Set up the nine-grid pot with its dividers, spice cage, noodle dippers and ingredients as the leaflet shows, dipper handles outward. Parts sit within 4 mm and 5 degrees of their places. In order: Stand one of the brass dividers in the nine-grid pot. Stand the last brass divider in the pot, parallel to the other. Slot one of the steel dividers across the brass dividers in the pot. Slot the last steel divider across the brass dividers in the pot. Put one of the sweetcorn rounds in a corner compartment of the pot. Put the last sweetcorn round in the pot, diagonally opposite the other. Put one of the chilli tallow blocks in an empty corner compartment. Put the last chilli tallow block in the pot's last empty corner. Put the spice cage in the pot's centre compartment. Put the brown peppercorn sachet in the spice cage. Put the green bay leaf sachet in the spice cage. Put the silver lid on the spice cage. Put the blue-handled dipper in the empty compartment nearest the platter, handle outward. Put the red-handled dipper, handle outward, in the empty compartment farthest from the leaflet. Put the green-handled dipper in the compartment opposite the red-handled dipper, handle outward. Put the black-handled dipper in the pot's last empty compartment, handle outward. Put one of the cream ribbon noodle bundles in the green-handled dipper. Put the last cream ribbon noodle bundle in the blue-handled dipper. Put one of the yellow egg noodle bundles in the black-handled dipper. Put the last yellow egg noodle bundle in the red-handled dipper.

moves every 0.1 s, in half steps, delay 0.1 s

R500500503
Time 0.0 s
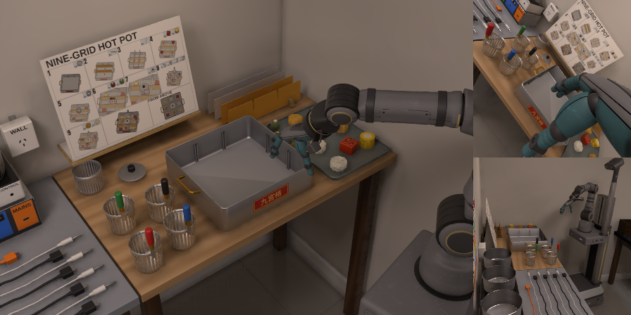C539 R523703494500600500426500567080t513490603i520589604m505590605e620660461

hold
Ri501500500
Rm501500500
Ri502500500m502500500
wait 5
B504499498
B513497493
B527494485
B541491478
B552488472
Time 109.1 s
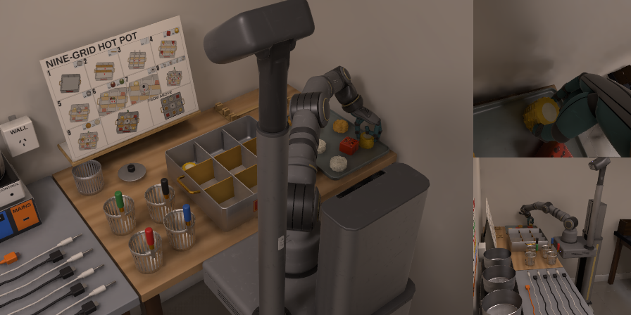C539 R590771605500600500591500458023t513515604i513564605m505537559e537703543

Rm500500497
hold
hold
R497474500i502484497m500500498
R494450498
R478420486
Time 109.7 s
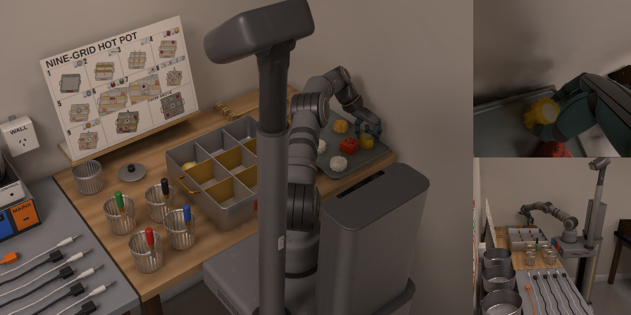C539 R590769605500600500591500458023t513515604i513563605m505537555e537702542

R456408472m500501499
R427416450
R405436436e447392438
R392456427
R386468422
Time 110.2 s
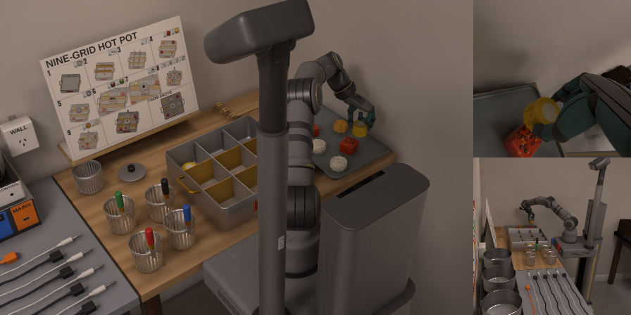C539 R579754597500600501591500458023t513515604i513563605m505538553e528683533

R382474421
R382478421
R382478421
R384478421
R383478420
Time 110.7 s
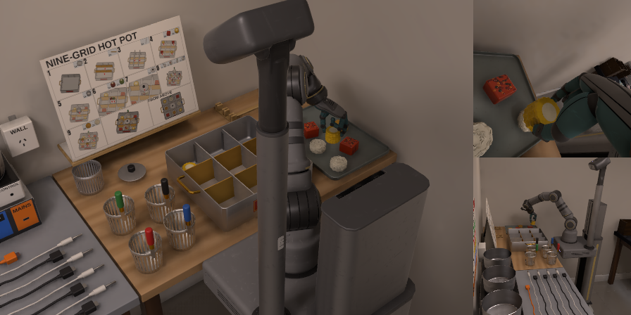C539 R556749582500600501591500458023t513515604i513563605m505538553e519669518

R384480421
R383488422
R390500427
R407526438
R430552453
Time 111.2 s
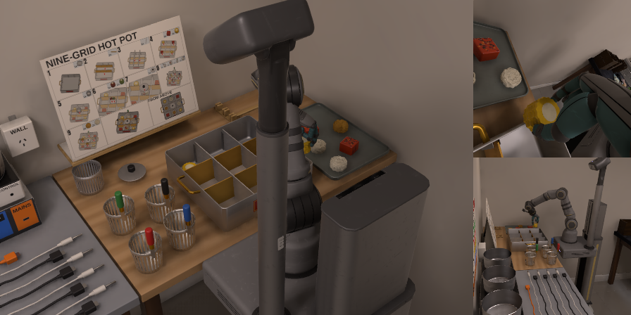C539 R533747567500600501591500458023t513515604i513563605m505538553e516663505

R456578472
R476592485
R489594494
R497588498e485526546
R500572500
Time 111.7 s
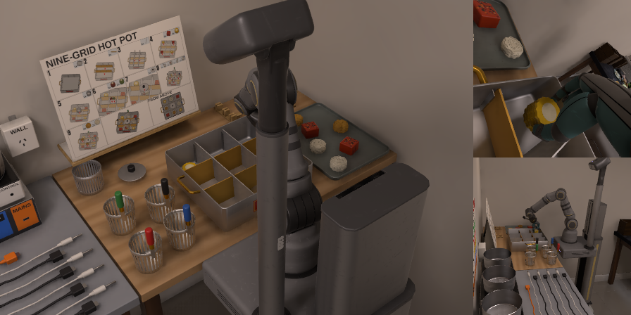C539 R526762562500600500591500458023t513515604i513563605m505538553e512667511

R500552500t500516497m500500499
R500530500
hold
hold
hold
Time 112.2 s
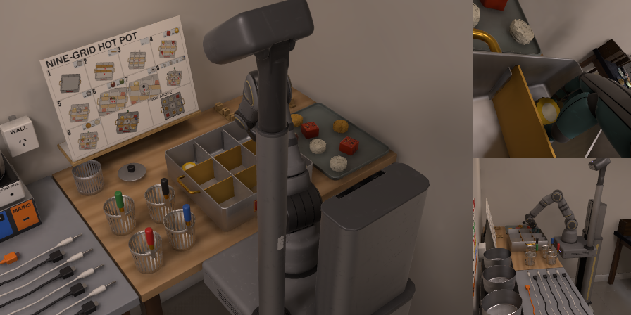C539 R525771561500600500591500458023t512515604i513563605m505538552e511669515

hold
hold
R502500504
R504500505
R504500505
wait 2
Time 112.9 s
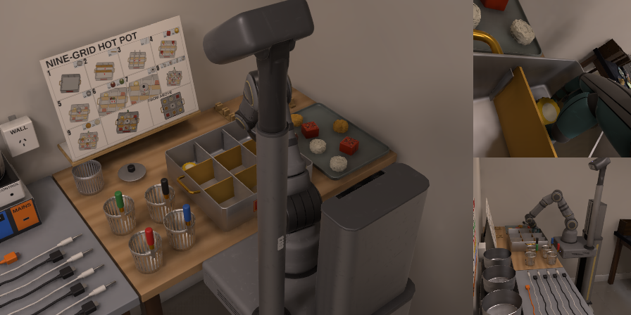C539 R526771562500600500591500458023t512515604i513563605m505538552e511669515

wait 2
Rt500512498i501487498
Rt500504500i500496500
Rt500499500i500501500
Rt500499500i500501500
Rt500498500i500501500
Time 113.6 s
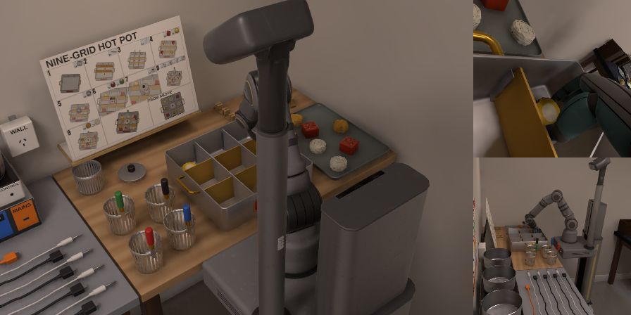C539 R526771562500600500591500458027t512512604i512566606m505538552e511669516

Rt500498500i500502500
Rt500495500i500505500m500500502
Rt501496500m500499505
Rm500498506
Rt501499500m500499506
Rm500500505
Rm500501504
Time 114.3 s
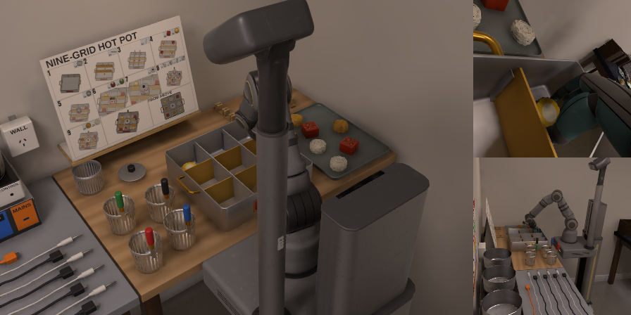C539 R526771562500600500591500458033t513508604i512571606m505536559e511669515

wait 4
R502500501
hold
hold
R502476501
R502448501
R503412502
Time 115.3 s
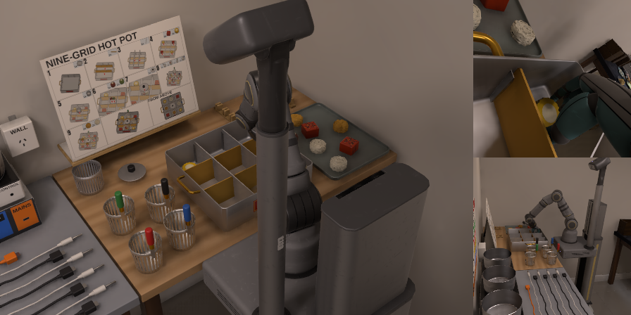C539 R526770562500600500591500458033t513508604i512571606m505537562e512668514

R510390507t500497500i500503500
R534394525500504500500t500496500i500504500
R560412543498508499500
R588454563498512499500
R603488572498514499500
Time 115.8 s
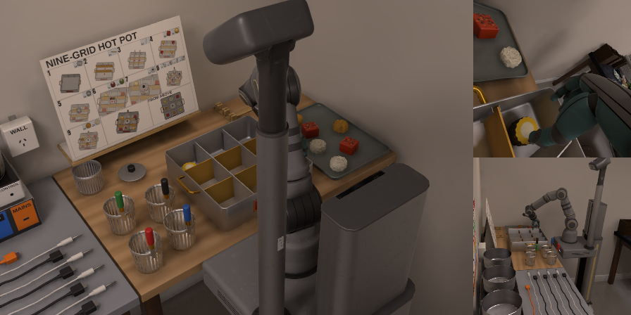C539 R532751566500600501590501456038t513505604i512574606m505537562e516665509

R611514578500514500500
R614526581500514500500
R616530582501514498500
R616532579501514498500e538566586
R614530578501514498500
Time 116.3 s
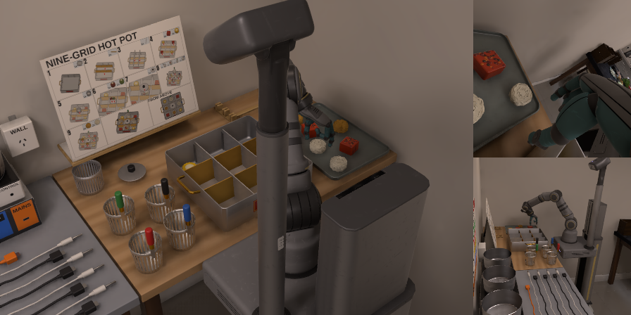C539 R554753582500600499585500447039t513504604i512575606m505537562e520675525

R608530573503514500500
R590526563503512500500
R568520549503508500500
R542512531
hold
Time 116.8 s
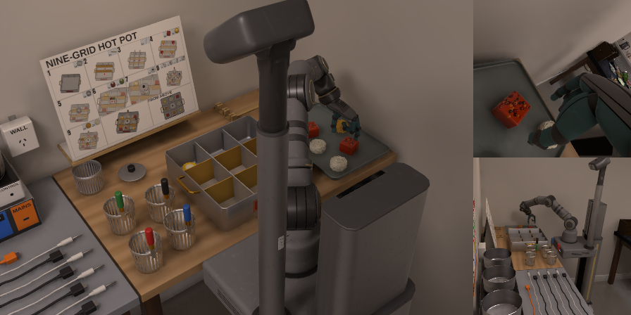C539 R573758594500600500580500440039t513504604i512575606m505537562e528689537

hold
hold
R500500500
hold
R502506507500504500500
R508520519500508500500
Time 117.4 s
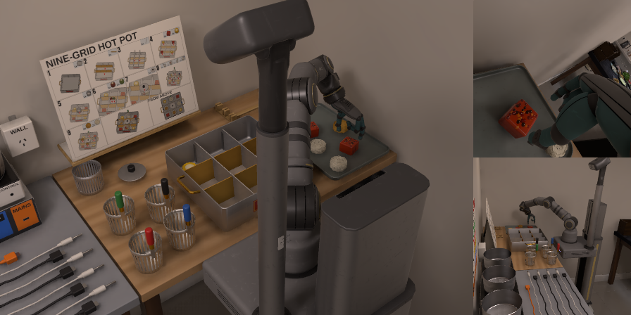C539 R574759596500600500580500440039t513504604i512575606m505537562e529690538

R510538523500510500500
R508554519
R503558510500504500500t500505500i500496500
R500552503
R500538500t500505500
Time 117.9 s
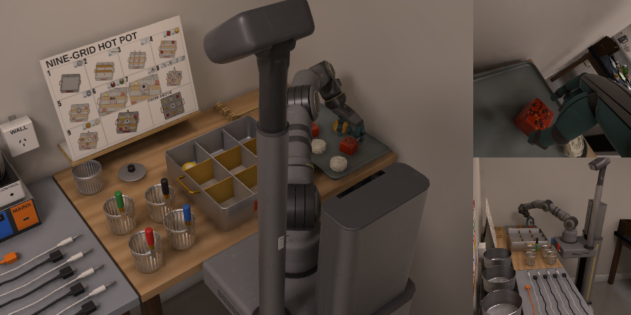C539 R576768599500600500577500436035t513507604i512572606m505537562e531698542

Rt500504500i500496500
R500508500t500504500i500496500
Ri500496500
Rt500504500i500495500
Rt500504500i500495500
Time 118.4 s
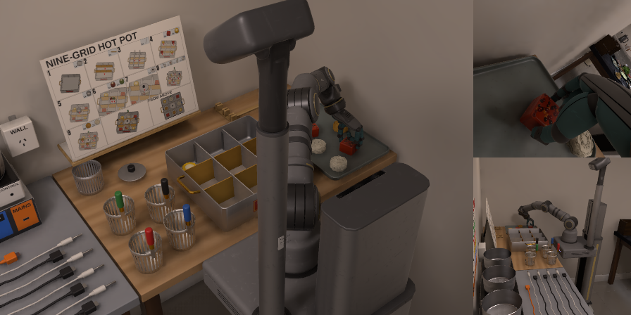C539 R576771599500600500577500436027t513512605i512566606m505537562e531699543

Rt500499500i500498500
Rt501505499i501494499
Rt501512498i502488498m500500497
Rt501517497i502484497
hold
Rt501517497i501483496m500500497
Rt501517497
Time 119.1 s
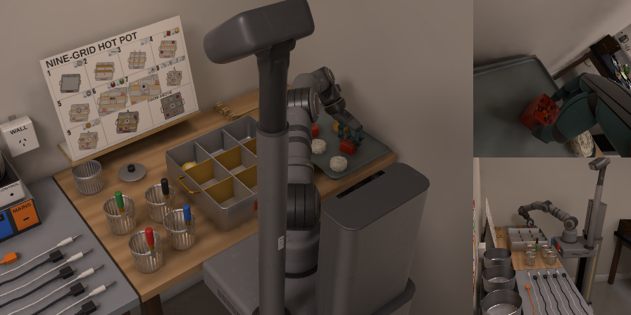C539 R576771599500600500577500436024t513514604i513564605m505537559e531699543

Rm500500497
Ri502484497m500500497
hold
hold
R496474499m500500498
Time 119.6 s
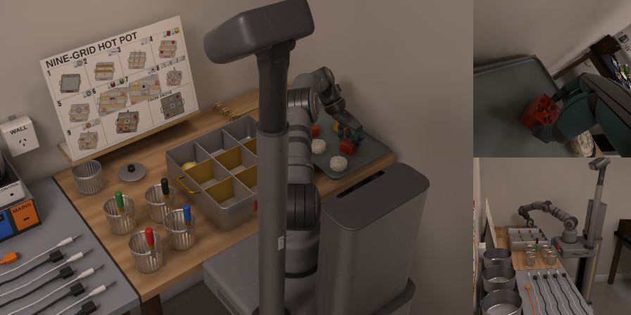C539 R576771599500600500577500436024t513514604i513564605m505537555e531699543

R489450502
R469428502500492500500
R445424504500482500500
R422436504500464500500
R405448504500450500500
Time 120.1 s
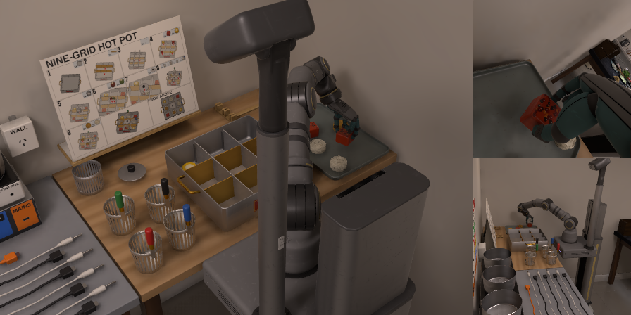C539 R569759599500600500582500442024t513514604i513564605m505537553e526691539

R389460504500440500500
R376464505500436500500
R368464506498434499500e458444446
R364464508497434500500e464452448
R364464508497434500500
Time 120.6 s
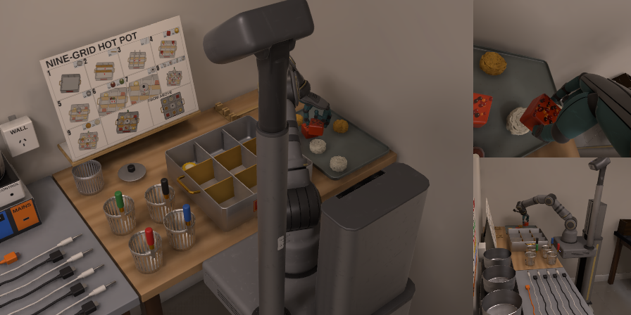C539 R545752600500600500598500482024t513514604i513564605m505537553e516679528

R364464508499434502500
R362466507500434500500
R364466505500436500500
R365468506500436500500
R370472507500436500500
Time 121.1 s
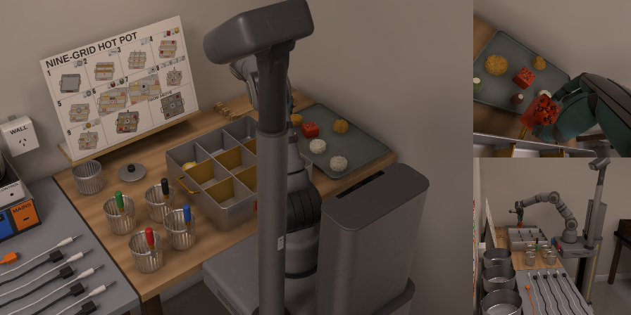C539 R518745602500600500596500527024t513514604i513564605m505537553e510673520

R385486506500438503500
R404508505500444503500
R429540504499462502500
R448568503
R470590503500492500500
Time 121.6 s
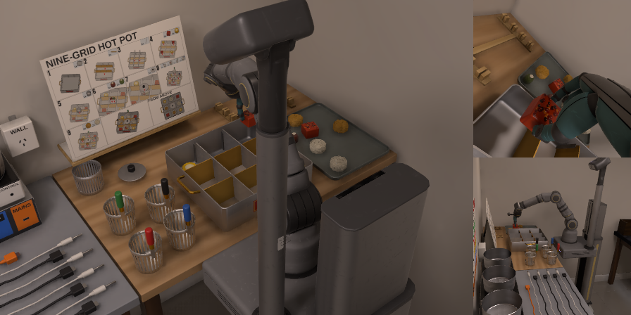C539 R499748603500600500582500557024t513514604i513564605m505537553e507672518

R484600501
R496600499
R500592500
R500574500
R500554500
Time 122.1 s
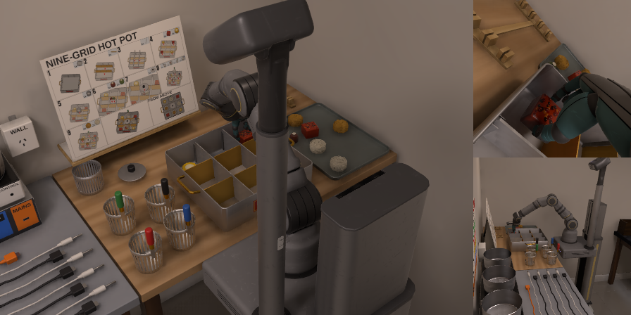C539 R497767603500600500581500558024t513514604i513564605m505537553e502678524

R500532500
R503516500
hold
hold
hold
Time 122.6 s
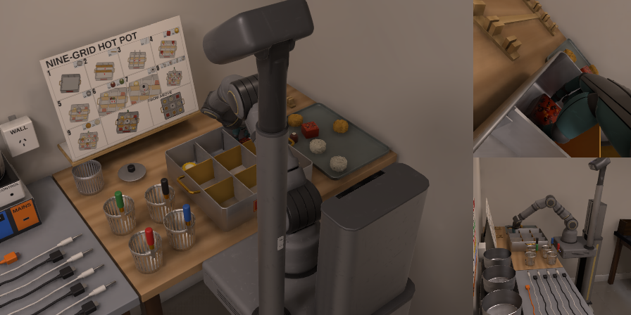C539 R497771603500600500581500558024t513514604i513564605m505537553e501680525

Rt502513498i501488498m500501499
Rt500504500i500496500m500501500
Rt500499500i500501500m500499500
Rt500499500i500501500m500499501
Rt500498500i500501500
Rt500498500i500502500
Rt500496500i500505500m500500501
Rm500500504
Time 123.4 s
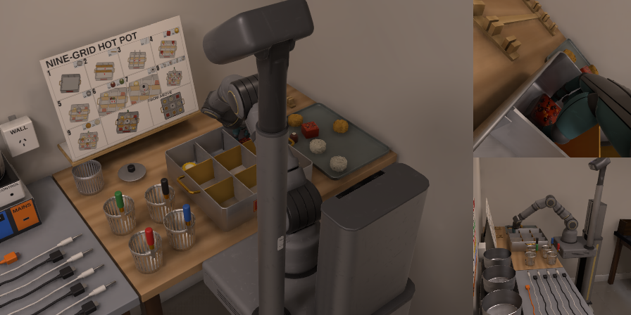C539 R497771603500600500581500558029t513510604i513567605m505537554e501680525

Rt500498500m500500505
Ri500501500m500500505
Rm500500505
hold
hold
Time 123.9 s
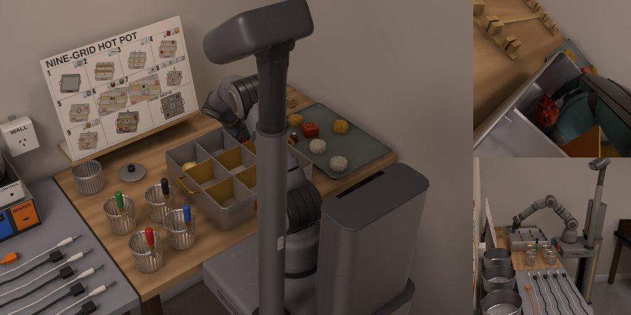C539 R497771603500600500581500558033t513508604i513571605m505536560e501680525

R500476500m500500501e511490496
R500452500e517480488
R503416502
R508396503t500497500i500503500
R533392512498504499500t500496500i500504500
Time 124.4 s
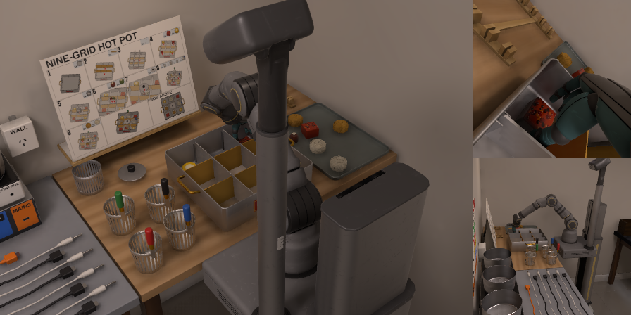C539 R497763603500600500581500558033t513508604i513571605m505536562e504676522

R562408521495510496500
R592446534492514494500
R612484541489518494500
R622512544489520494500
R624526545489520494500
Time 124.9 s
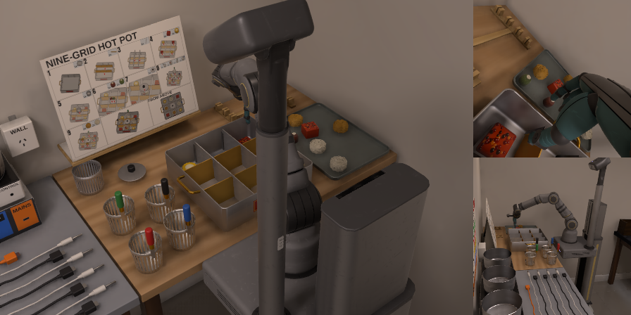C539 R512750608502600496585500552039t513504604i513574605m505536562e510676524

R625530544490518493500
R625530544489518494500
R622530544489518494500
R616528542491518496500
R598524536492514494500
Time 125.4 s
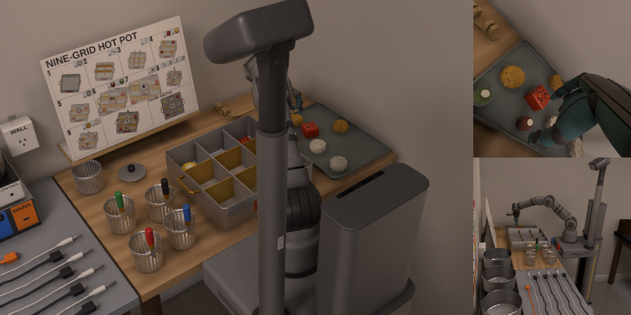C539 R536756617505599487592501540039t513504604i513575605m505536562e516687536

R574518525495510496500
R544510515497506498500
R522506507
hold
hold
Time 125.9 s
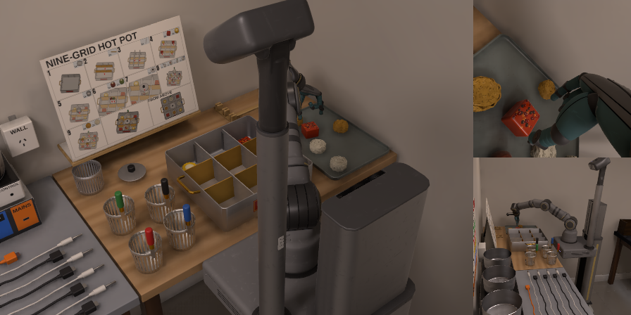C539 R548759621506598483594500534039t513504604i513575605m505536562e520694540

hold
hold
R499516502500506500500
R499532502500510500500
R499550502
R500556500t500504500i500498500
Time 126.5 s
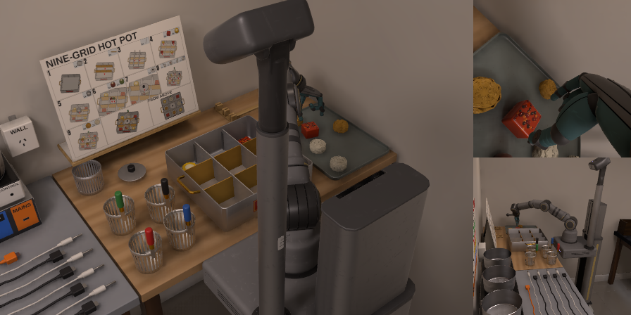C539 R549762621505598483595500531039t513504604i513575605m505536562e520697542

R500552500t500506500i500496500
R500542500i500496500
R498526499t500504500i500496500
Rt500504500i500496500
Rt500504500i500495500
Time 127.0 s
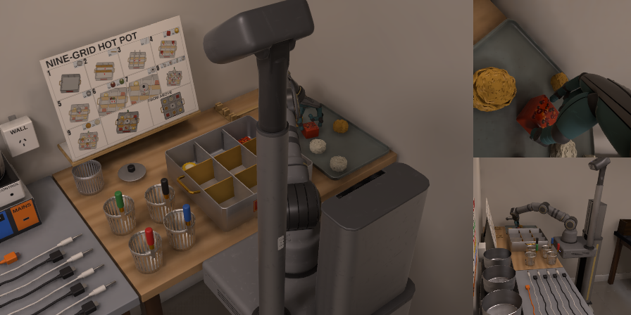C539 R548771621505598483595500530031t513510604i513570605m505536562e519701543

R500500500t500504500i500495500
Rt500504500i500495500
Rt500501500i500498500
Rt501508499i501492499m500500499
Rt501514498i501486498m500500497
R500486500t501516497i502484497
R500462500t501518497i502483497m500500497e508484493
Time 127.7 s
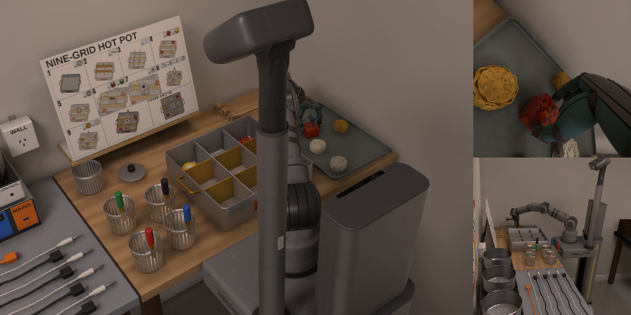C539 R548771621505598483595500530024t513514604i513564605m505536560e519700543

R497428498m500500497e508468486
R494398491i501483496
R479386472m500500497
R459396444500496500500
R440422417500492500500
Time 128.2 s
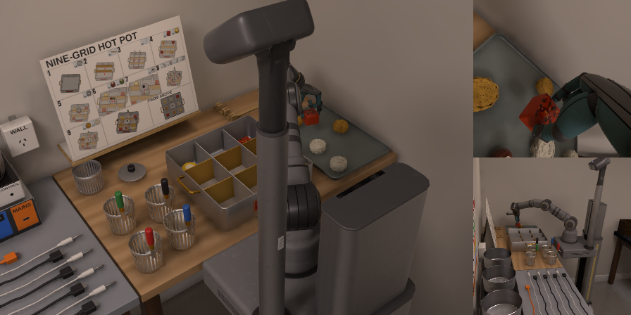C539 R546753618505599484595500531023t513514604i512564605m505536556e519690538

R427452398500488500500m500500498
R420476387498488499500
R416488382498488499500
R414494381497488500500m500501499
R414494381497488500500
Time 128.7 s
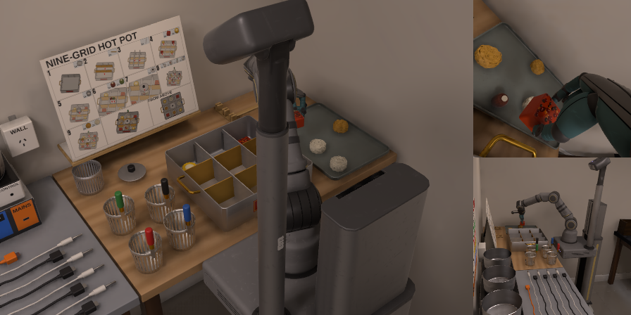C539 R530747596507599485592499539023t513514604i512564605m505537554e514671519

R416494382497488500500
R416494382498488499500
R416494382500488500500
R414494381499488502500
R416494382497488500500
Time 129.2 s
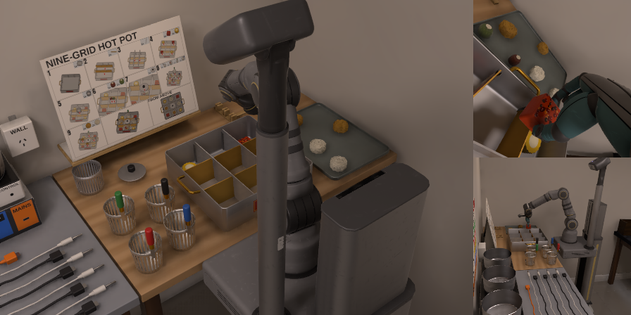C539 R514746573508599486588499547024t513514604i512564605m505537553e515662501

R416494382497488500500
R416494382498488499500
R416494382498488499500
R416498385497488500500
R417506388497488500500
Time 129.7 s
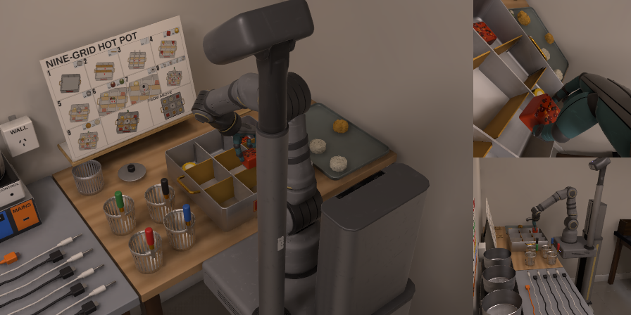C539 R497744549510599486584499554024t513514604i512564605m505537553e518659489

R427524400497488500500
R441548418
R459572444
R477590468
R489596484
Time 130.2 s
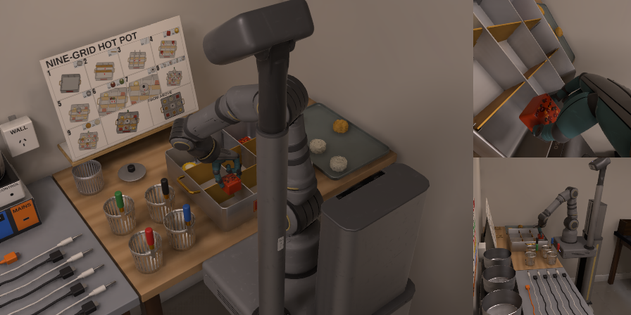C539 R486754534511598486581499559024t513514604i512564605m505537553e514660490

R496596495t500517497i503483497
R498582499
R500564500
R502542501
R502522501
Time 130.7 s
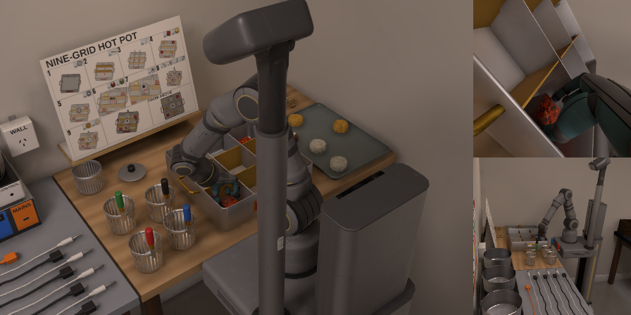C539 R485770533511598486581500558024t512514604i513564605m505537553e505664498

hold
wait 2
Rt501513498i501487498
Rt500504500i500496500
Rt500499500i500501500
Rt500499500i500501500
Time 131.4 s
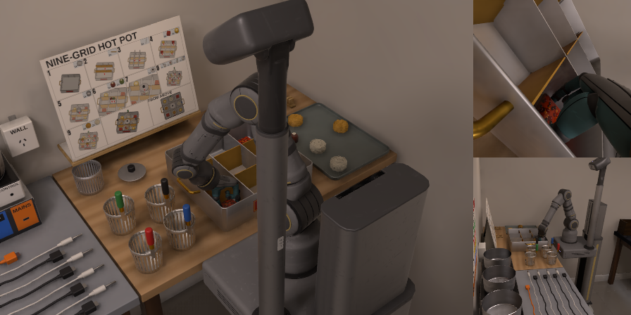C539 R485771533510598486581500558026t511512605i513566606m505537553e504664498

Rt500498500i500501500
Rt500498500i500502500
Rt500495500i500505500m500500501
Rt501496500m500499505
Rt501498500i500503500m500499506
Rm500499506
